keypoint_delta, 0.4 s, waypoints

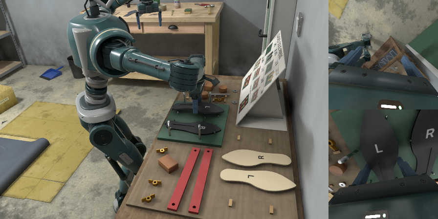R 95 670 1091, 0 100 0, -29 0 -96, 76. L -117 443 1622, -1 100 0, 97 1 22, 110. Base. Camera 730, -4 53 85, 100 8 0

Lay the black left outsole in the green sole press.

R499509500504499494506499503 L500500500 B500500500
